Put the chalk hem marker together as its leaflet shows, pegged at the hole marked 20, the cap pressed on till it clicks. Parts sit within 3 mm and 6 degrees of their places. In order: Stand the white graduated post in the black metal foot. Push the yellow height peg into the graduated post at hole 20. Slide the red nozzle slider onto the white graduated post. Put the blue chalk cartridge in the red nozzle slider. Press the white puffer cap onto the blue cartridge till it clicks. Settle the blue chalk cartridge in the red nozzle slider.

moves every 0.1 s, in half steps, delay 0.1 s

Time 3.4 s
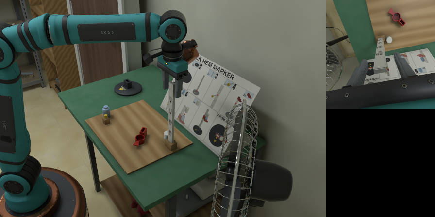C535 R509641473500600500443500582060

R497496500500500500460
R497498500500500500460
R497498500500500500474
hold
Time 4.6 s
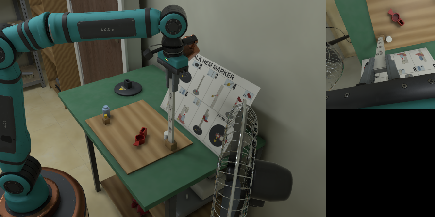C535 R509634473500600500443500582023

R484410525
R469428557
R454454588500498500500
R445480611
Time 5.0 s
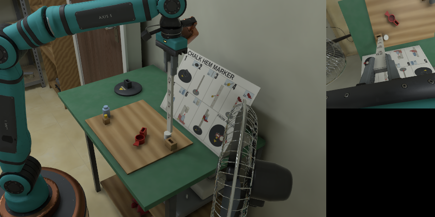C535 R506621480500600500443500582023

R443492617500496500500
R443498617
R442500618
R442502618503498500500
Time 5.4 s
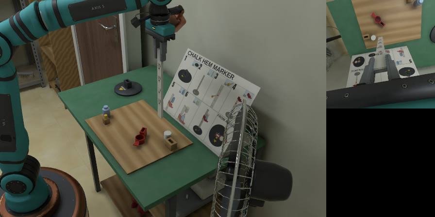C535 R497619500500600499441501581023

R442502618503496500500
R442502618
R443500619
R442500618500498500500
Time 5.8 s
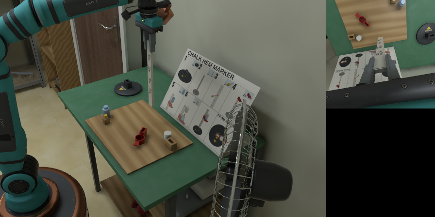C535 R486620521501600500440500580023

R442502618502496501500
R442502618
R443502619502496501500
R443502619
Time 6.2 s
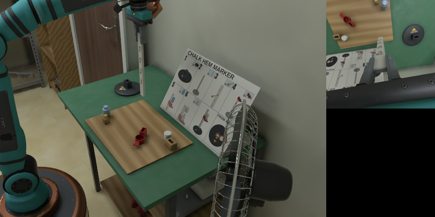C535 R476621542500600500438500579023

R442502618
R443502617503498500500
R443500617
R447502610502496501500
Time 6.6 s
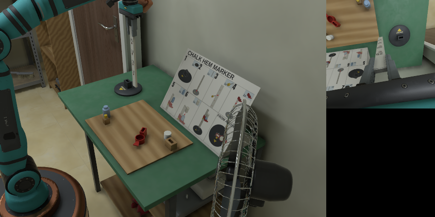C535 R466621563501600500437501577023

R450502602
R459502587
R464500570
R475500548501498498500
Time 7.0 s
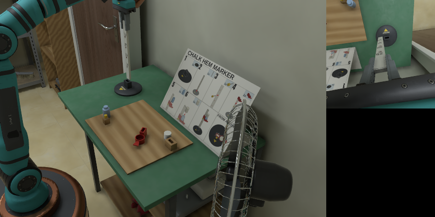C535 R458622581500600500436500577023

R484500533
R491498516
R496498505502500501500
R498496499
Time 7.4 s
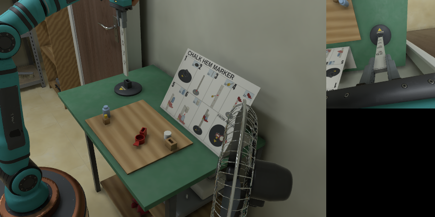C535 R455622587501600500435501576023

hold
hold
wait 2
R501498496
hold
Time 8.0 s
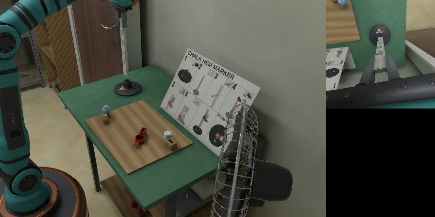C535 R455622587500600500435500576023

hold
hold
R502508497500506500500
R505522496500510500500
R505530496500514500500
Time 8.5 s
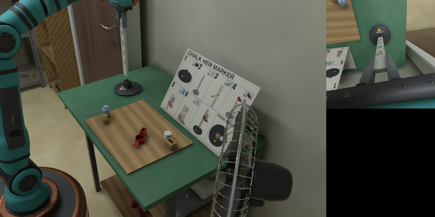C535 R455623587500600500436500577023

R504530495500512500500
R501524496
R500522497500504500500
R498522499
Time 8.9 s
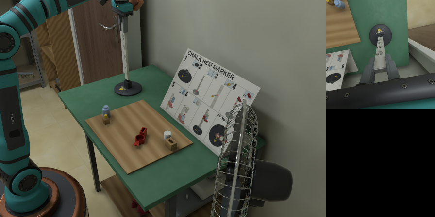C535 R456629586500600500442500581023

R498524499
R498530499
R500534497498500499500
R500532497
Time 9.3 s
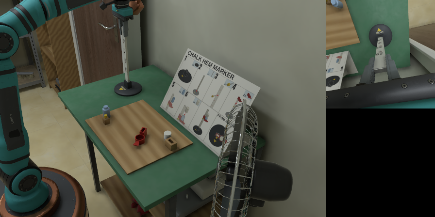C535 R456634587500600500442500582023

R500526497
R500514497
hold
R500500497
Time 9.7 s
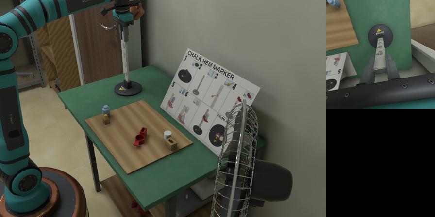C535 R456638587500600500442500582023

hold
hold
R500498497498500499525
hold
hold
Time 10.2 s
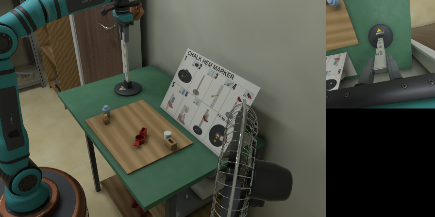C535 R456639587500600500442500582048

hold
R490494493
R476488482
R460482463500498500500
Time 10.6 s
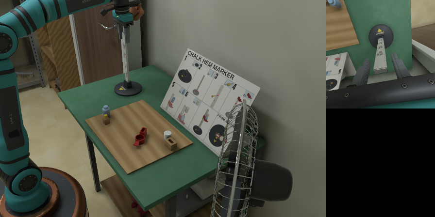C535 R455638586501600499442501582048

R445478440500496500500
R441488418500492500496
R448504398500486500500
R462524386500480500497
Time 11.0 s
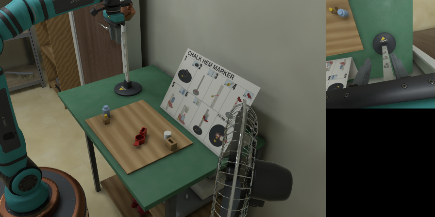C535 R445636573501600500438501579044

R477540382500478500500
R486550383500478500500
R489558386500476500500
R489564389500476500497
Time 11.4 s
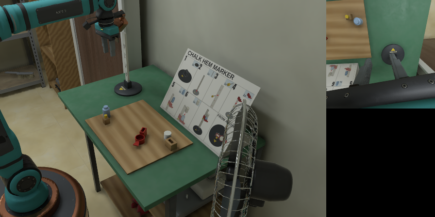C535 R442645552501600500428500569042

R490570391499478502500
R491576397499480502500
R493580401498480499500
R492584405498480499500
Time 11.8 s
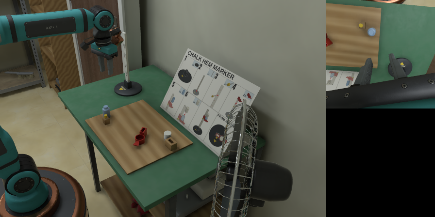C535 R441659533500600500419500559039

R492586405498480499500
R493586411500480500500
R491584420500484500500
R493578438498488499500
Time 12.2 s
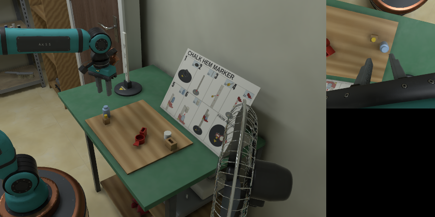C535 R440675517500600501413499548039

R495572459498492499500
R498558479
R499542492
R498524496
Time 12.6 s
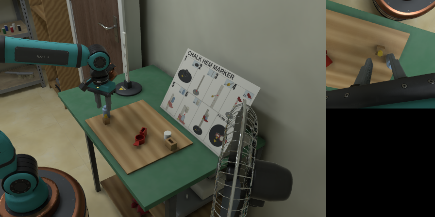C535 R440686512500600500411500545039

hold
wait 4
R499498502
hold
hold
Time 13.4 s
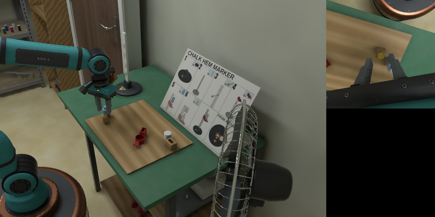C535 R440688512500600500411500545039

hold
R500518500
R502536501
R502542501500498500500
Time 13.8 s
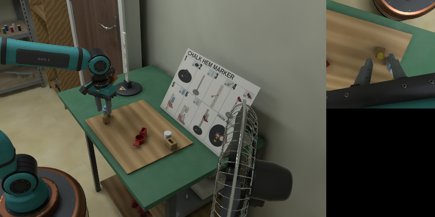C535 R440691512500600500411500545039

R502534501
R498518499
hold
R498500499
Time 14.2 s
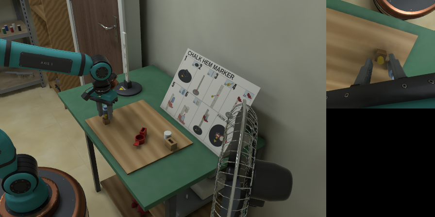C535 R440695512500600500410500545039

hold
R498498499500500500462
R498498499
hold
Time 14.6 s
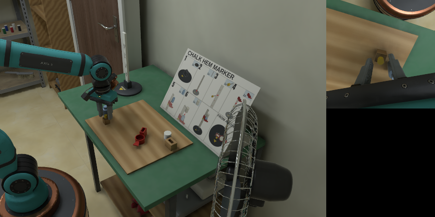C535 R440695512500600500410500545015

hold
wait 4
R498484499
R498468499
R498450499
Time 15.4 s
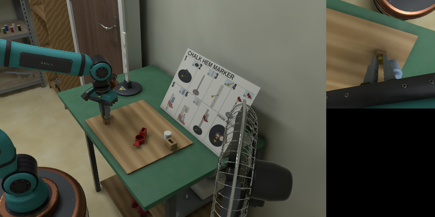C535 R440694512500600500410500545013

R499440502
R500430507506500495500
R501428516511500488500
R502444528520500480500
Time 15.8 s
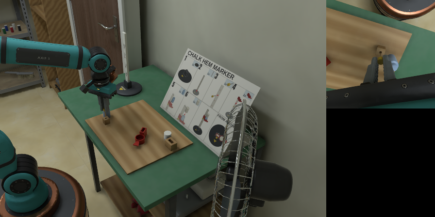C535 R440683513502600502410501545013

R503466540527502473500
R503482547532502469500
R502486548533502467500
R502486548533502467500
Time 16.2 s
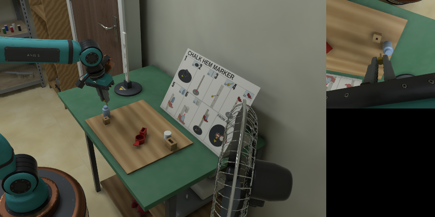C535 R441677520518597517412508546013

R502484551533502467500
R502484551535502469500
R501482553535504469500
R501484553535504469500
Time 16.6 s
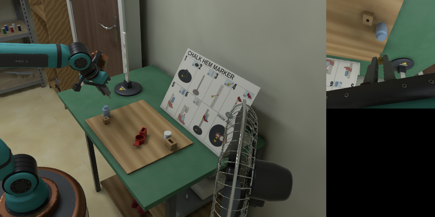C535 R442675529535586536414514550013

R500482554535506469500
R501482557535506469500
R501478557537508470500
R501478560536508471500
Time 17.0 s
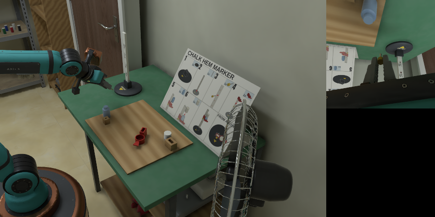C535 R442672539552569551419519556013

R499478563537510473500
R497478565537512473500
R498478568536512474500
R496478564534510477500
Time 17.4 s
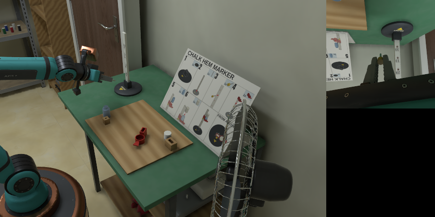C535 R442668551565547560427518566013

R495478561534510480500
R494478560533510482500
R493476564536510481500
R494476567536512481500
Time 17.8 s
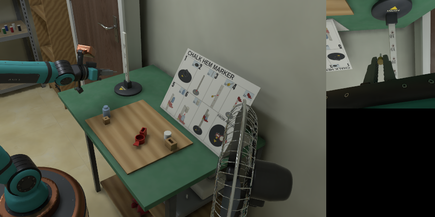C535 R442664561573526563433512573013

R494476567536512481500
R499478563531512485500
R509482556524512488500
R519488546516508492500
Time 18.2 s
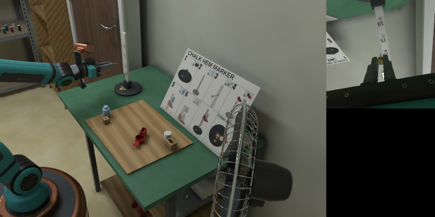C535 R441660573580505560440502580013

R521494532
R517496517502502497500
R508496506
hold
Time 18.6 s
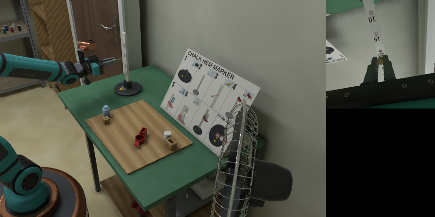C535 R445660579582500558442500582013

R500498500
hold
hold
R510498507
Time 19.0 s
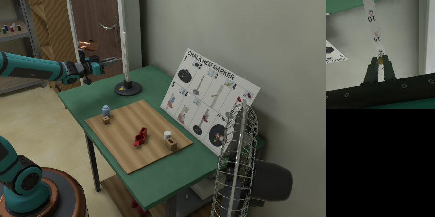C535 R445660579582500558442500582013

R518498513
R521498515
R515498511
R510498507
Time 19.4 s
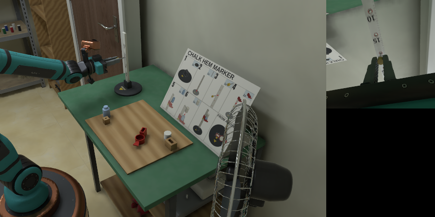C535 R448660581582500557443500582013

R510498507
R511498508
R513498509
R516498512
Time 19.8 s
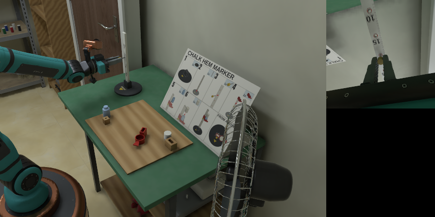C535 R451660583582500558442500582013

R516498512
R517498510
R514496508
R508496506
